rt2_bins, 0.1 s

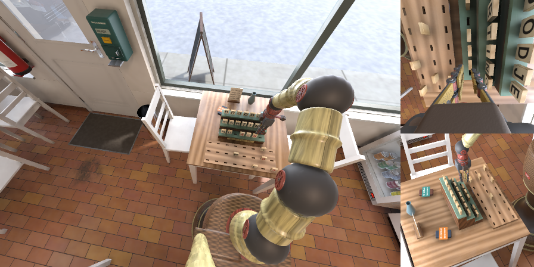R 634 -102 896, -1 0 -100, 100 0 -1, 19. Base. Camera 47 203 1757, 50 9 -86, 18 -98 0

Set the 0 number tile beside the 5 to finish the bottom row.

0 112 121 127 128 128 128 205 128 128 128
